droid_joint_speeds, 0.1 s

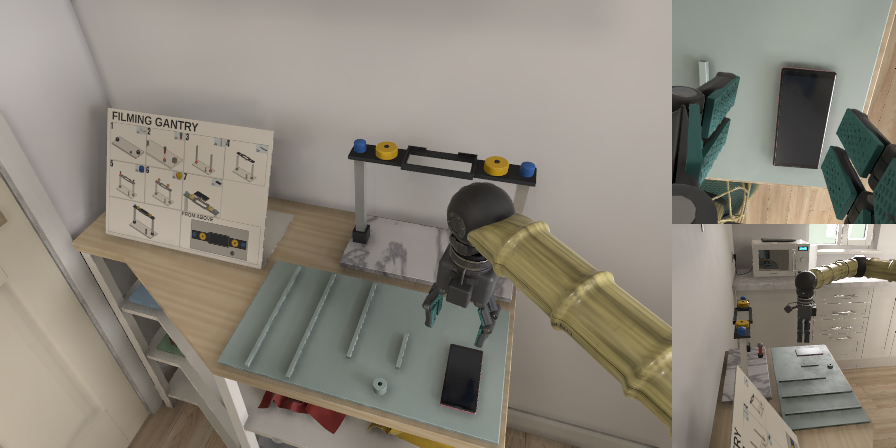R joints 88 43 92 105 89 91 57, 734 -147 115, 0 1 -100, 8 -100 -1, 72. Torso joints 603. Camera 232 -277 765, 61 44 -66, 56 -83 -5

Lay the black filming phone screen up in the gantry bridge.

[-0.07, 0.20, -0.10, 0.16, -0.09, -0.11, -0.55, 0.34, 0.001]
